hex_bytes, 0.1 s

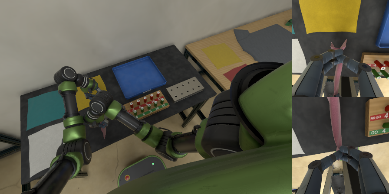R -239 713 238, 3 100 1, 93 -3 35, 0, tips 0 -3 141, 12 7 144, -12 5 144. L -308 713 415, -3 100 -1, 93 3 36, 0, tips 0 0 139, 12 -2 143, -12 -2 143. Base. Camera 865, 0 86 50, 100 0 0

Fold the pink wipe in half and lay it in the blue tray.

81082E7D6800800800FFF80080080080080080080080080080F8327D9800800800FFF800800800800800800800800800800800800
